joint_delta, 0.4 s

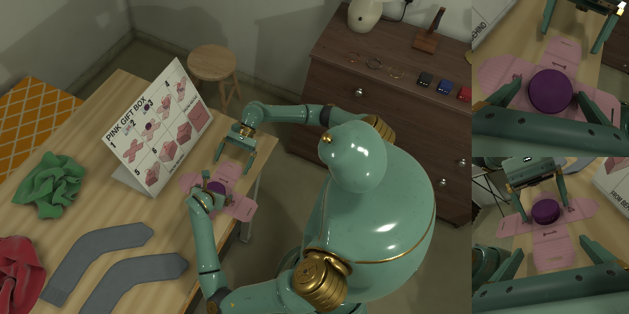R joints 43 42 -37 98 -106 80 -83, 498 -125 31, 3 82 -57, 100 -4 -1, 110. L joints 51 23 -48 101 -141 87 -55, 502 1 21, 9 -64 -76, -99 -14 0, 110. Torso joints 245. Base. Camera 195 560 1226, 21 -51 -84, -90 -44 4

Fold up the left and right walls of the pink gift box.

R501499499499500500499500 L499526518518530506486500 B500500500
